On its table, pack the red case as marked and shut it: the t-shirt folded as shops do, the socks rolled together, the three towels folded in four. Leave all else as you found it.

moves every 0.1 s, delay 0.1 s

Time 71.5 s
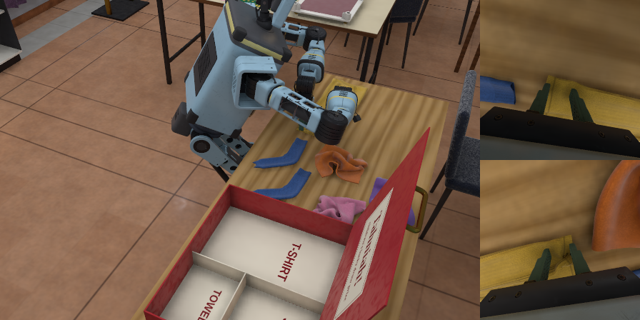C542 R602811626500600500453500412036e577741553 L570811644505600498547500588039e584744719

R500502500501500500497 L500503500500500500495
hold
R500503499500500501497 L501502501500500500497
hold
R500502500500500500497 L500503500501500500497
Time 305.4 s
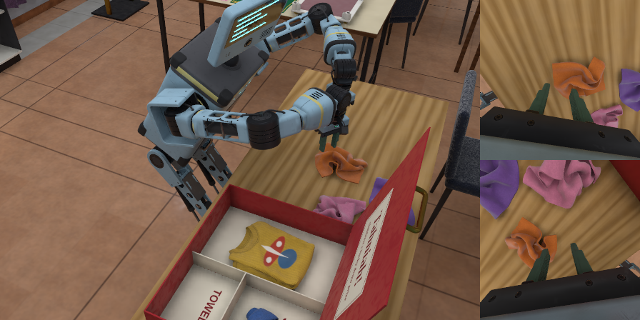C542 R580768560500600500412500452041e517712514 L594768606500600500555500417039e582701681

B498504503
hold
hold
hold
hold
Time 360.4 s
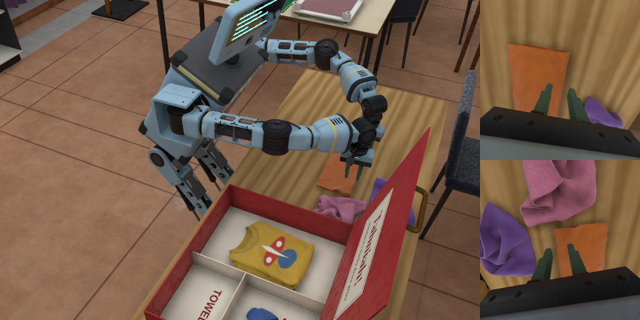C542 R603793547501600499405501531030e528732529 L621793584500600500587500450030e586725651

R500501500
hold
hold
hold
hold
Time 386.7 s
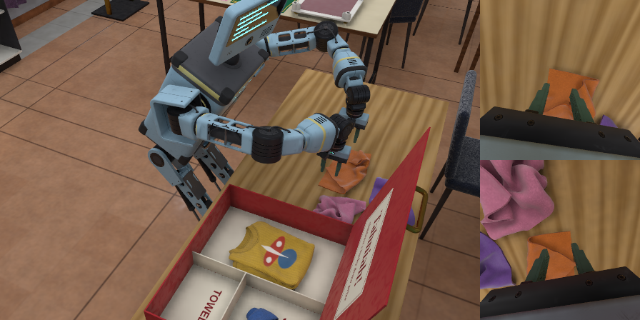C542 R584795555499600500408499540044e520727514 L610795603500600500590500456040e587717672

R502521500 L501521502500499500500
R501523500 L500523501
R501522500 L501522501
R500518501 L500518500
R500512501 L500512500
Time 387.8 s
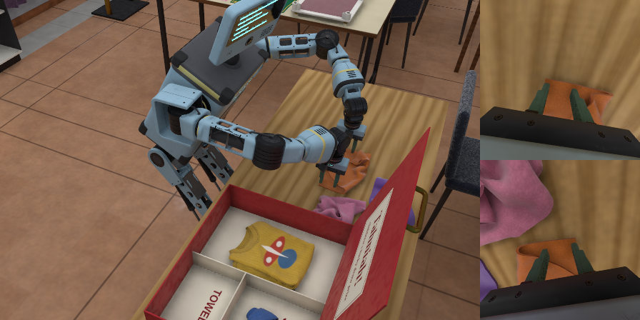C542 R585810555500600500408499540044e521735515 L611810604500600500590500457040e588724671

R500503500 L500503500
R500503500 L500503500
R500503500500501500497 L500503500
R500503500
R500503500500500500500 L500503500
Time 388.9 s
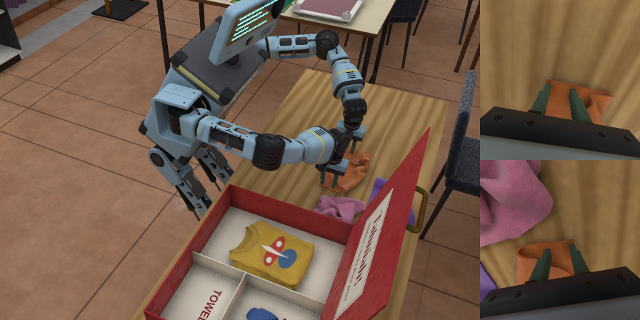C542 R585811555500600500409500540035e521735515 L611811604500600500590499457036e588725670

hold
hold
R499502500500500501493 L500503501500500500496
hold
R500503500 L499503501500500500497
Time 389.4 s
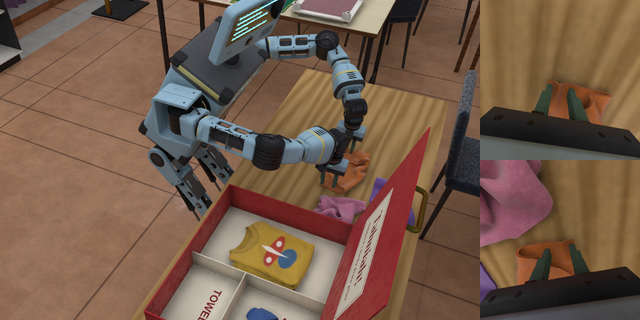C542 R585811555500600500409500541033e521735515 L611811604500600500590500457029e588725670

hold
R500503500500500500493 L500503500501500500495
hold
L500503501500500501500
hold
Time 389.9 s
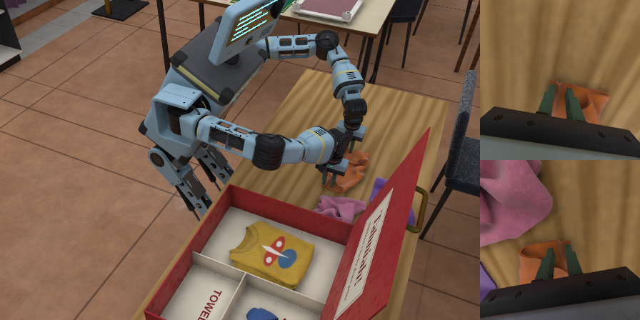C542 R585811555500600500409501541021e521735515 L611811604501600500590500457021e588725670

R499502500501500501493 L500503500500500500493
hold
R500503500500500500500
L499503501
R500503500500499500494 L499503501500500501494
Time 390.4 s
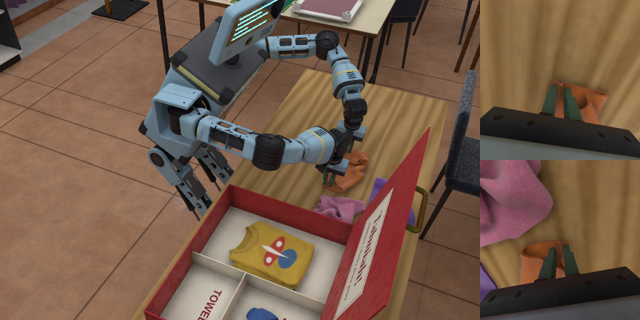C542 R585811555500600500409500541014e521735515 L611811604500600500590500457014e588725670

hold
hold
hold
hold
hold
hold
hold
R500502500
L500504500
R500503499
L500503500
hold
hold
hold
hold
hold
hold
hold
hold
hold
hold
hold
hold
hold
hold
R500504499
hold
R500503499
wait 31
R500497500 L500497500501501500500
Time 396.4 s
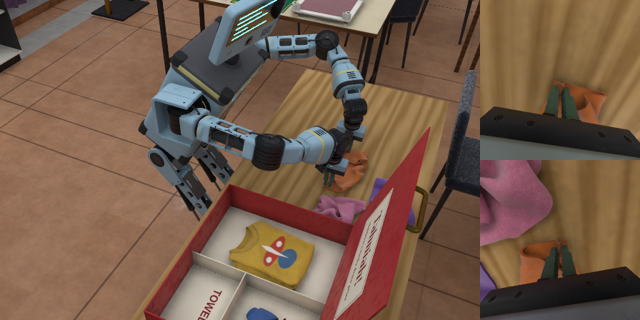C542 R585811555501600500408500540009e521735515 L611811604500600500590500457008e588725670

R500490500500499501500 L499490501
R500480500500497501495 L498481500500501500495
R499473500500496500500 L498473501500502500500
R498470501500497500500 L496470502
R498470502500497500500 L495471502500501500500
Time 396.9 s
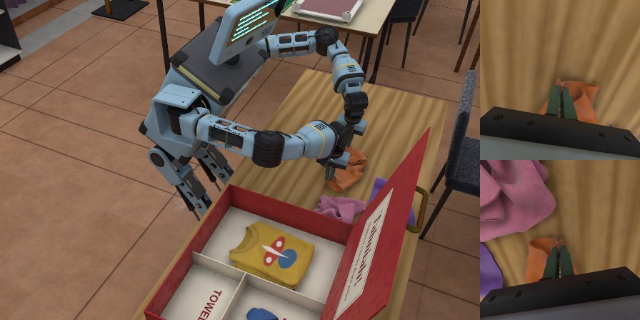C542 R584802555500600500407500536005e520731514 L610802604500600500589500454004e588721672

R498471501500497501500 L495472502500502500500
R498472501500498501500 L495472502
R496472502500499500500 L494471503
R494472503 L493471504e495482507
R492471504 L491472504
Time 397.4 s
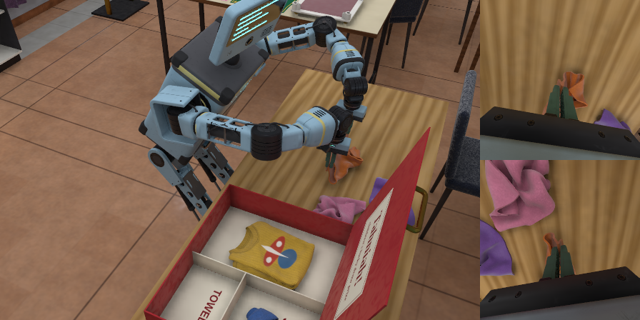C542 R583785556500600500406500533005e519723513 L607786605500600500588500453004e586713676

R491472505 L490472505
R490473505 L489473506
R489473505 L489473505
R489474506 L488474506
R488474506 L487474507
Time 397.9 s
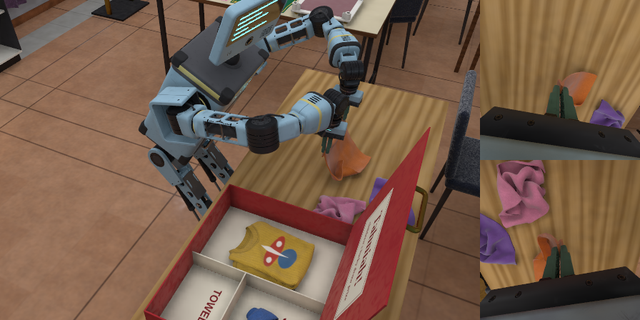C542 R577770559500600500406500533005e516714511 L601770608500600500588500453004e583705681

R487475506 L487475507
R487476507 L486476507
R486477508e494485500 L485477508
R483478509e492484499 L484478508
R482478510 L482478509
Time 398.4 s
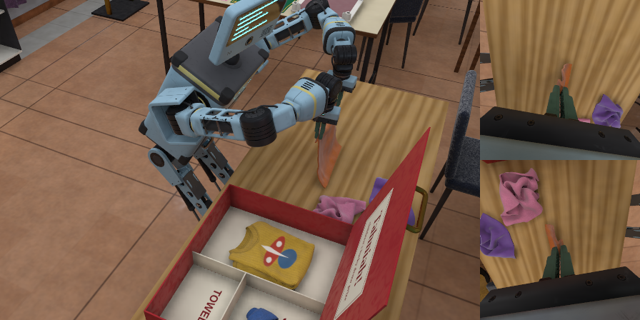C542 R569756563500600500406500533005e512706511 L593756612500600500588500453004e580699687

R482480509 L481480510
R485485507 L485484508
R489490505 L490490505
R494495503 L495495502
L499499501
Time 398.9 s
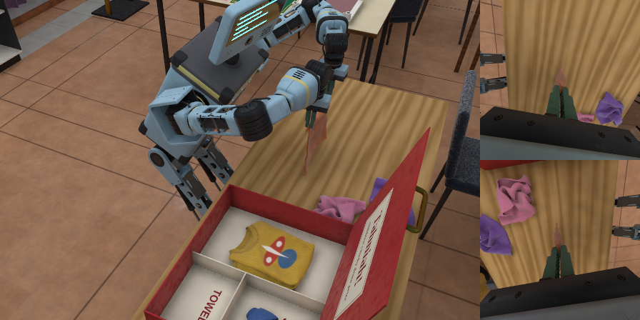C542 R561748566500600500406500533005e508700510 L585748616500600500588500453004e576694692

hold
R501500500500499500500
hold
hold
hold
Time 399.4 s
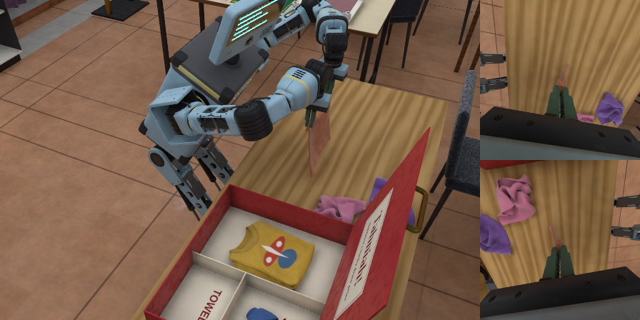C542 R561748566499600500405499532005e508700510 L585748616500600500588500453004e576694692

hold
hold
hold
hold
hold
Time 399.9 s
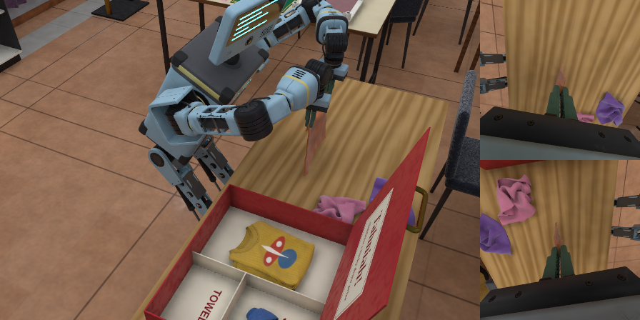C542 R561748566499600500405499532005e508700510 L585748616500600500588500453004e576694692

hold
hold
hold
hold
hold
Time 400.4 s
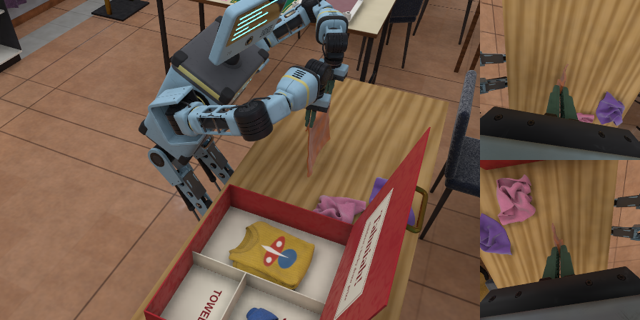C542 R561748566499600500405499532005e508700510 L585748616500600500588500453004e576694692

hold
hold
hold
hold
hold
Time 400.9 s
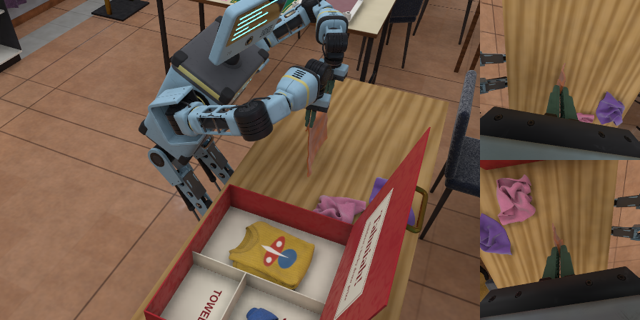C542 R561748566499600500405499532005e508700510 L585748616500600500588500453004e576694692

hold
hold
hold
hold
hold
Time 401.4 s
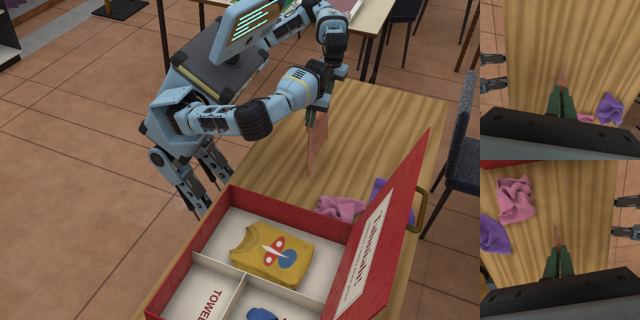C542 R561748566499600500405499532005e508700510 L585748616500600500588500453004e576694692

hold
hold
hold
hold
hold
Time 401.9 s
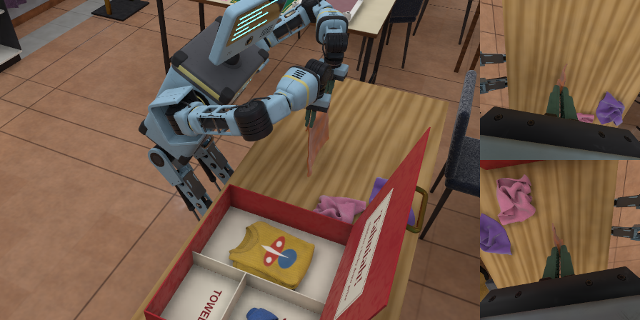C542 R561748566499600500405499532005e508700510 L585748616500600500588500453004e576694692

hold
hold
hold
hold
hold
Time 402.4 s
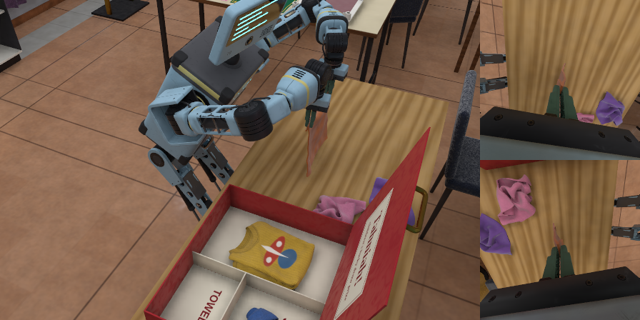C542 R561748566499600500405499532005e508700510 L585748616500600500588500453004e576694692

hold
hold
hold
hold
R502505499 L502504499
R505510498 L505509497
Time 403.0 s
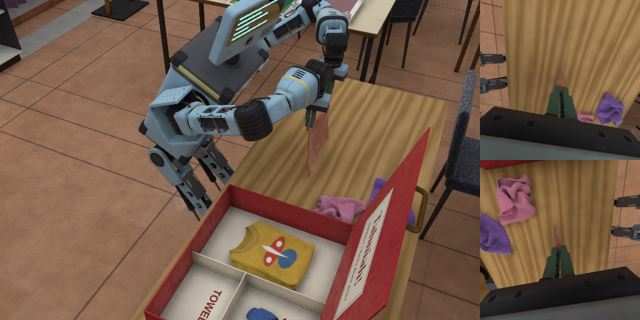C542 R561748566499600500405499532005e508700510 L585748616500600500588500453004e576694692

R509516496 L509516494500500499500
R513520494 L513520493
R515521492500500499500 L515520492
R517520491 L517519491
R518518490 L518518490
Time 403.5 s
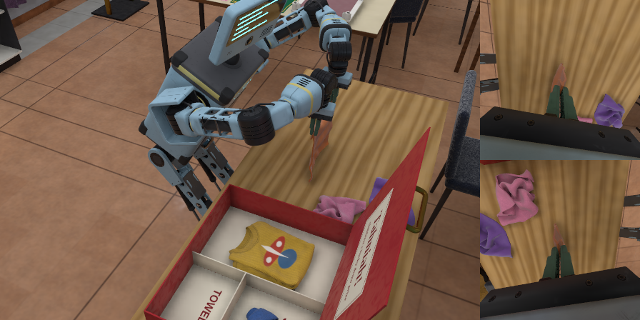C542 R567757564500600500405500532005e511705510 L590757613500600500588500453004e579698689

R518517490 L519517491
R519517491 L519517491
R519518491 L518518490
R518518491 L518518490500500500500
R517518491 L517518491
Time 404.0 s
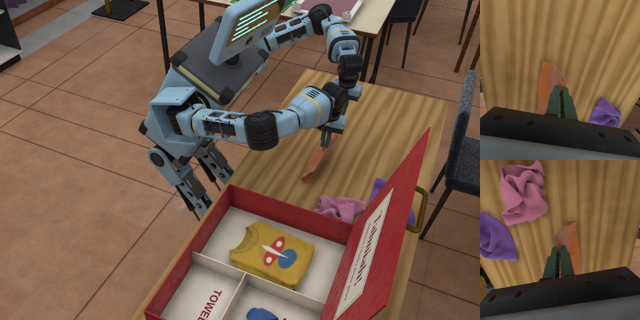C542 R577766559500600500405500533005e515712512 L601766608500600500588500453004e583704682

R517518491 L517519491
R517519491 L517519491
R518518491 L518519491
R518518490 L518518491
R518518490 L518517491
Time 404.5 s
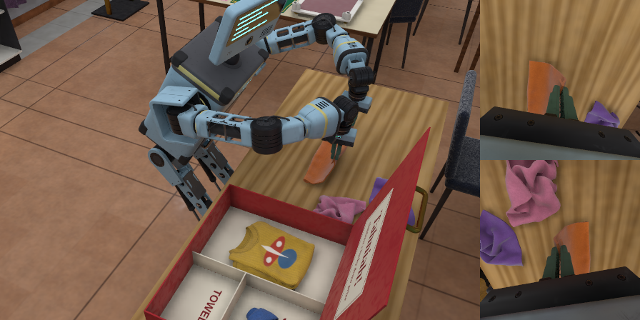C542 R587777554500600500405500533005e520719516 L611777603500600501588500453004e586710674

R518517491 L518517490
R519516491 L519517490
R520516490 L519516490
R520515490 L519516490
R520514491 L519515490
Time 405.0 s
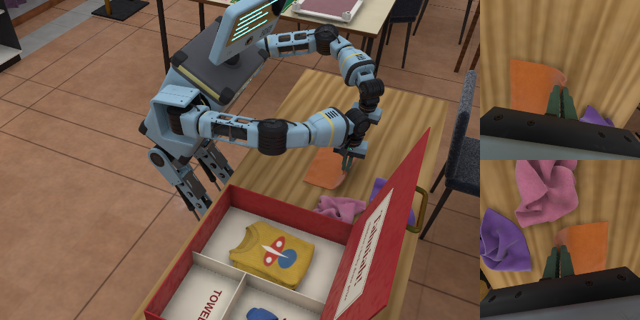C542 R598786549500600500405500533005e525726523 L621786598500600501588500453004e587718665

R516512493 L515512492
R510508495 L510507495
R505503497 L505503497
R502500499501500500500
hold
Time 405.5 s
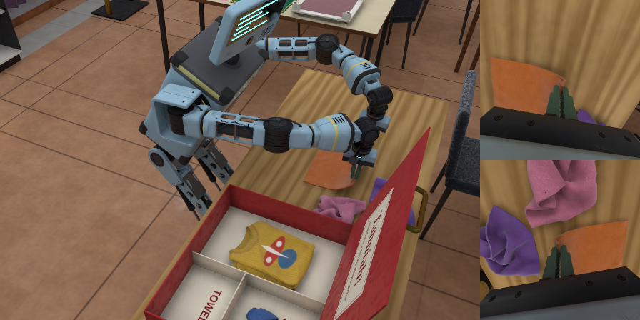C542 R605792545500600499405500533005e529731532 L629792594501600500588500453004e587723658

hold
hold
R495500501 L496500503
R490500503499499500500 L492500506
R485500506 L487500508500500501500
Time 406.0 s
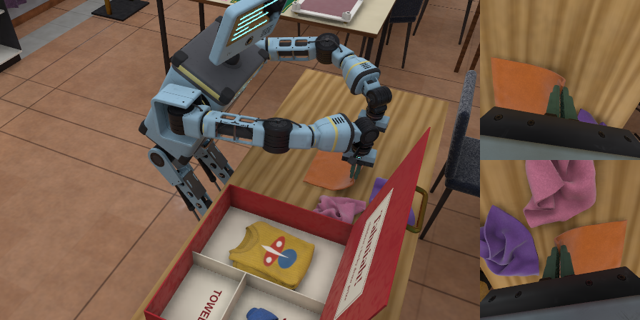C542 R604792546500600500405500533005e528731531 L627792595501600500588499453004e587723659

R481500508 L482500510
R479501508 L480501512
R479503509 L480502511e501492518
R480506509 L481505511e500493516
R481508508 L481508510
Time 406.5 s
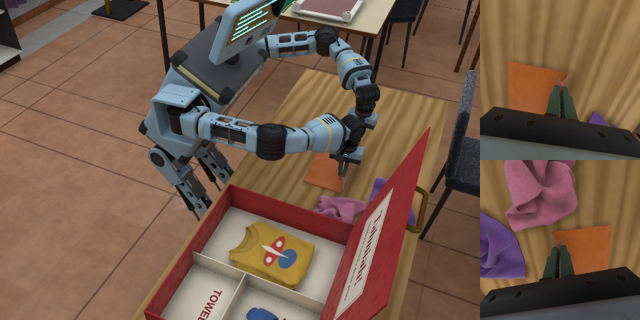C542 R593793550500600499405501532005e523728519 L617792601500600500588500453004e588719668

R481511508 L482511510500500501500
R482512508 L483512510
R483512507 L484512509
R484514506 L484514509
R485516506 L485515508
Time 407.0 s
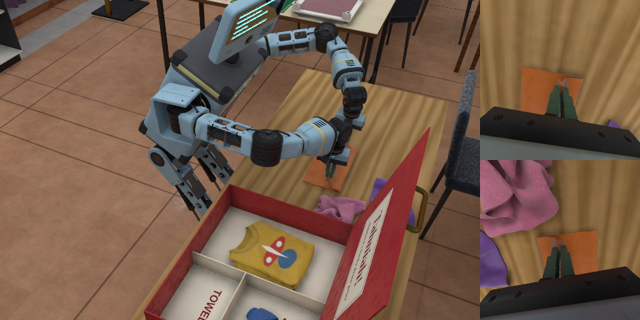C542 R583799554500600500405500532005e519729513 L608799606500600500589500453004e588719675

R486516506 L486516508
R486516506e498503496 L487517508
R487517506 L487516507e500502505
R490513505 L490513505
R493508503 L494508503
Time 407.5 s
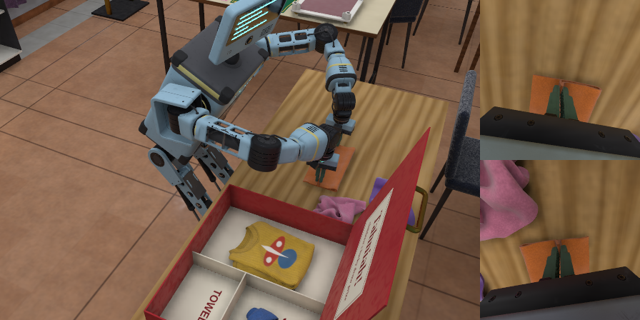C542 R576808558500600500405500532005e517732510 L600807610500600500589500454004e588722679

R496506501 L496506502
L499502501
R500502499
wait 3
R500500499
hold
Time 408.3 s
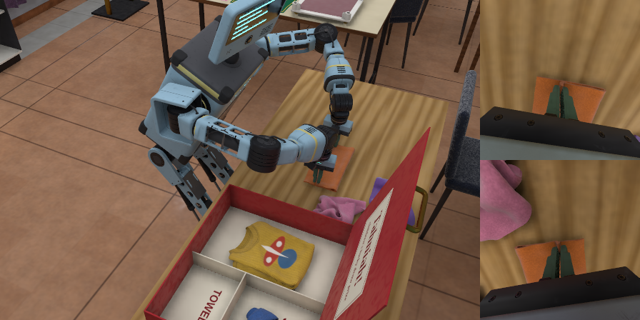C542 R574809558500600500405500532005e517732509 L598809610500600500588500453004e588722679

R500501500499500500510 L500501501500500500510
R500501500499500500507 L500501501500500500507
L501500500
hold
L500501500
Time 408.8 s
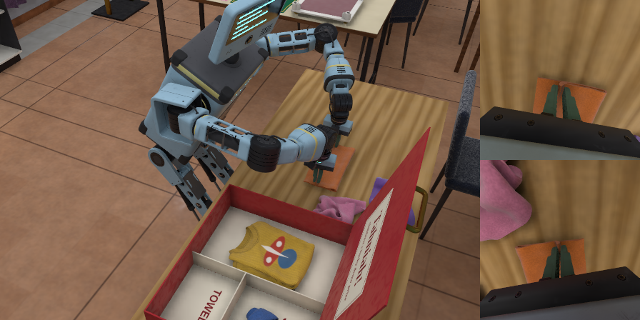C542 R574809558501600500405501532005e517732510 L599809610500600500588500453011e588722679

hold
hold
hold
R500501500
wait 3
L500501500
R501501499
hold
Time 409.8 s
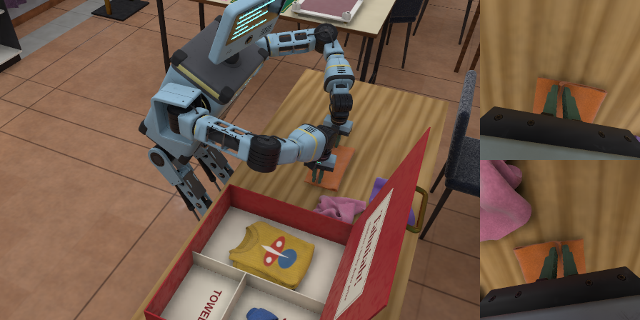C542 R574809558501600500405501532012e517732510 L598809610500600500588500453011e588723679

R500501500
hold
hold
hold
hold
L501501500
hold
R500501500 L500501500
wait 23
R500501500
hold
hold
hold
R500501500500500500506 L500501500500500500506
R499501500 L499501501
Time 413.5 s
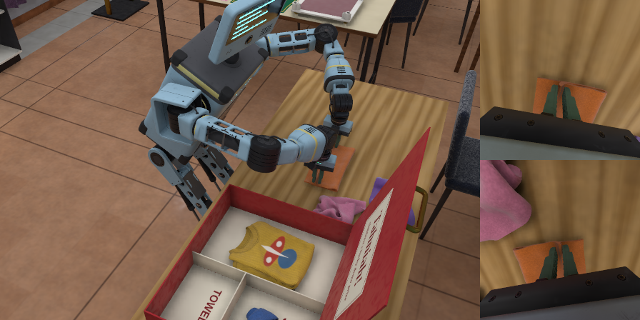C542 R574810558501600500405501532012e517732510 L599810610500600500588500453011e588723679

R497501500500500501507 L498500502500500500507
R497501501 L497500502
R497500501500500500506 L497501502500500500507
R496500501 L496501502
R496501501500500500507 L497500502500500500506
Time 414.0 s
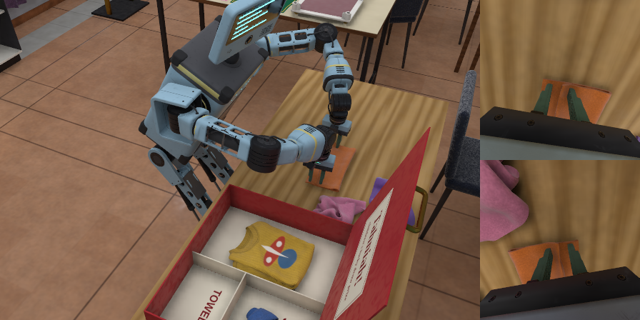C542 R573809559500600500405500532031e517732509 L597810611500600500588500453031e588723680

R496501501 L497501502
R497501501500500500506 L497501502500500500507
R497501502 L497501502
R496501501 L497500502
R496501501 L496501502
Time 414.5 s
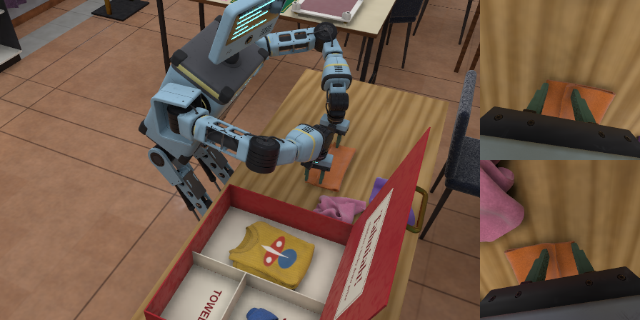C542 R571809559501600500405501532044e516732508 L595810612500600499588500453044e588722681

R496501501 L497501502
L498501501
hold
R500500500
hold
R500500500 L500499500
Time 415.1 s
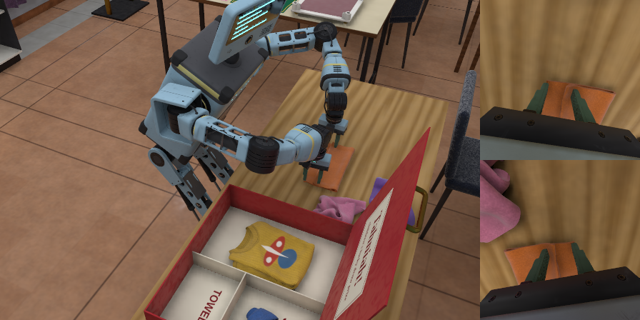C542 R570809560501600500405501532044e516732508 L594810612500600499588500453044e588722682

R500496500 L500495500
R500490500 L501490500
R502486499501501501500 L502486499501499501500
R505484498501501502500 L504485497501499502500
R511487497502501503500 L509487494502500503500
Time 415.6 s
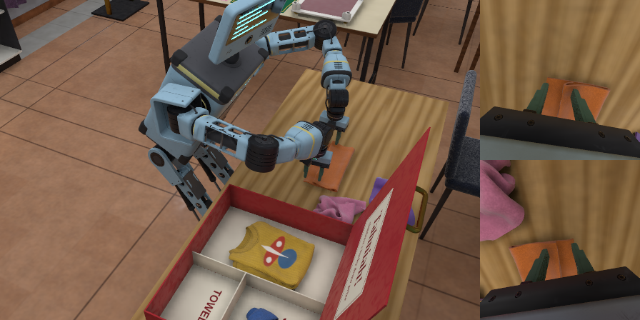C542 R570805559500600500405499532044e515730508 L595805612499600500589501454044e587720683

R516490496502502504500 L515490490503500504500
R521493494502503505500 L519493487503499505500
R524494493502502505497 L521495485502499504497
R524496493502502504500 L522497485502500504500
R523498493502502503500 L521498486502499503500
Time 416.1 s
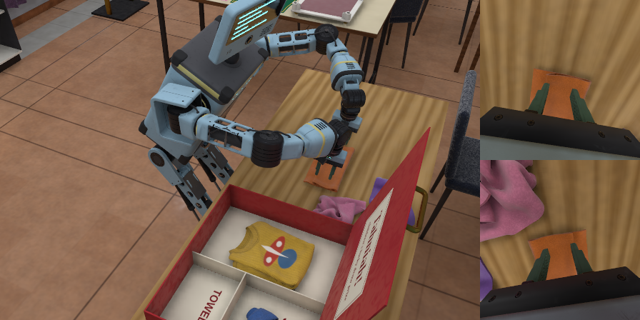C542 R581800556491599504407490536041e520730513 L604800606491600504589510455041e588721675

R521503493 L519502487501499502500
R519506494 L517506488
R515506496500500500500 L513508491
R510506497 L509506493
R505504499 L505503496
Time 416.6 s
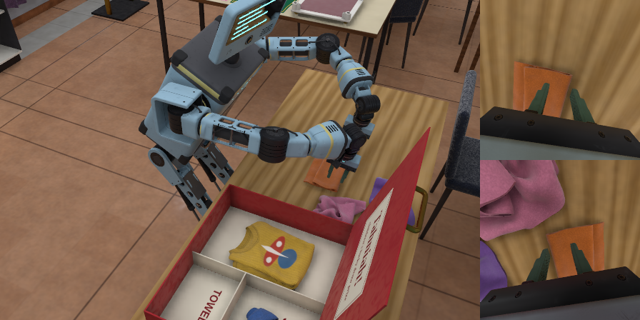C542 R591802554488599506408487537041e525734523 L614802600488599506589513456041e588726664

L502501499
hold
hold
R500504499 L500504501
R500509499 L499508501
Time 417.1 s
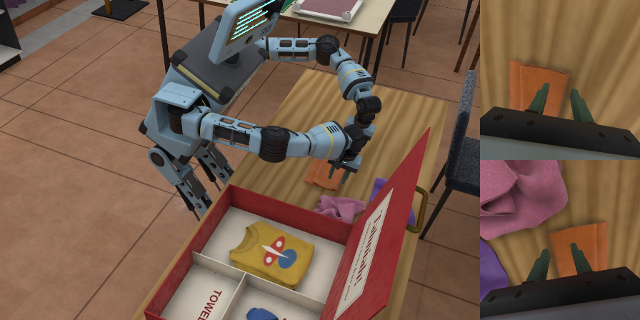C542 R591803553488599506408487537041e526735524 L614803600488599506589513456041e588727662

R500511500 L499511500
R499510501 L500510500
R499510500 L500510500
R500509500 L499509500
R501506500 L499506500
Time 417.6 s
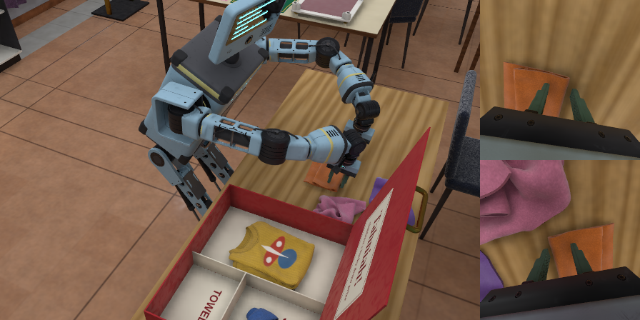C542 R591809553488599506408487537041e526738525 L614808600488599506589513456041e588729662

R500502500
hold
hold
hold
R500501500 L500501500
R500502500 L500502500
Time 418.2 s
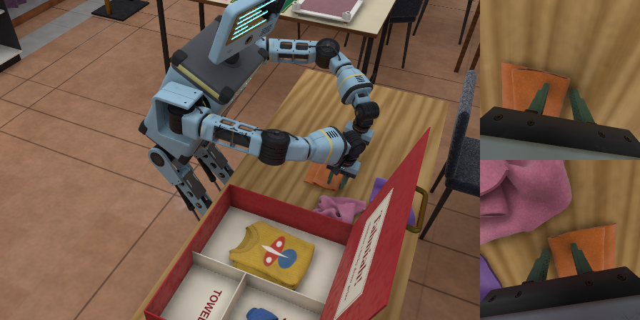C542 R591810553488599506408487537041e526739525 L614809600488599506589513456041e588730662

R500502500 L500503500
R500502500
R500502500 L500502500
R500502500 L500502500
R499503500 L500502500
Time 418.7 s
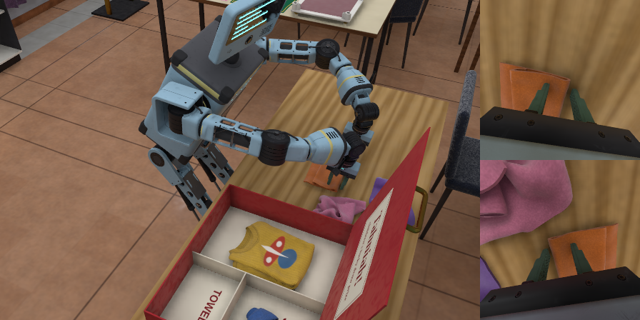C542 R591811553488599506408487537041e526739525 L614811600488599506589513456041e588731662

L500502500
R500501500
R500501500
hold
R500501500
R500501500500500500494 L500501501500500500494
R498501501 L498501501
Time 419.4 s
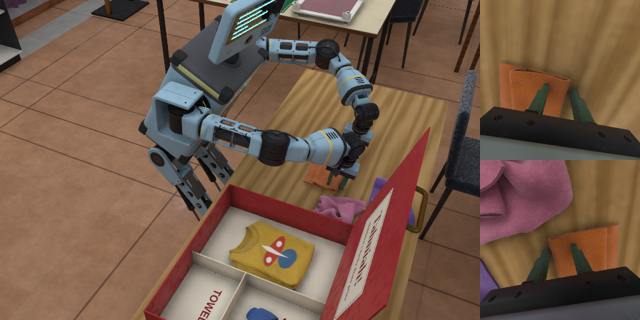C542 R591811553488599506408487537041e526740525 L614811600488599506589513456040e588731661

R497501501500500500487 L497501502500500500493
R497501501 L497501502
R497501502500500500493 L497501502500500500493
R496501502 L497501502
R496501501500500500493 L497501502500500500493
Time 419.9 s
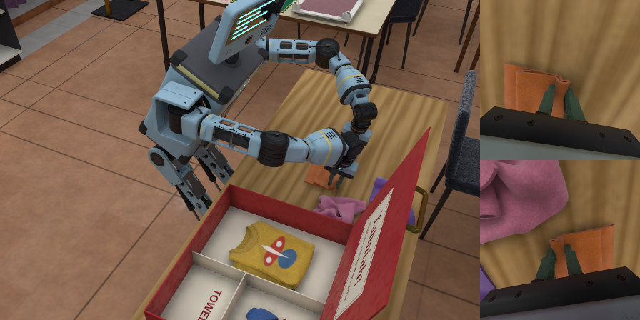C542 R589811554488599506408487537021e525739524 L612811601488599506589513456021e588730663

R496501501 L496502503
R497501501500500500494 L497502503500500500494
R497501502 L497501503
R497502502500500500494 L497501502500500500494
R498502501500500500494 L498502502500500500494
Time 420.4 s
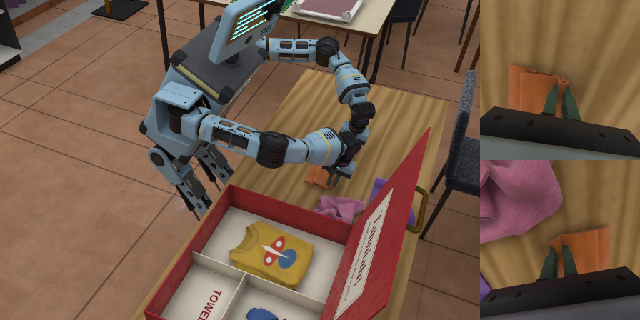C542 R587811555488599506408487537009e524739522 L610811601488599506589513456009e588730664

R499501500500500500495
R499501500500500500495
R500502500
R500502500
hold
hold
